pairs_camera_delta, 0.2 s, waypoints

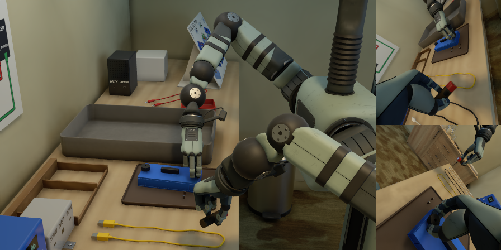R 20 123 1166, 0 91 41, -6 41 -91, 18, tips 12 25 104, 20 55 105, 5 56 104, -8 34 48. L 51 184 871, -1 91 40, 67 30 -67, 5, tips 12 -27 104, 13 -52 105, 5 -38 53, -8 -37 47. Base. Camera 630, 1 -92 -40

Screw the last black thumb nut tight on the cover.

R: position x=+0 y=+1 z=+1 rotation rx=+0.0 ry=+22.9 rz=+10.4 grip=-15 thumb thumb_x=+3 thumb_y=+13 thumb_z=-3 index index_x=-1 index_y=-7 index_z=-2 middle middle_x=+0 middle_y=-5 middle_z=-2 ring ring_x=+0 ring_y=+1 ring_z=-1 | L: position x=+0 y=+0 z=+0 grip=-5 thumb thumb_x=+2 thumb_y=-15 thumb_z=-5 index index_x=+3 index_y=+15 index_z=-6 middle middle_x=+0 middle_y=+0 middle_z=+0 ring ring_x=+0 ring_y=+0 ring_z=+0 | base forward=+0 left=+0 turn_left=+0.0
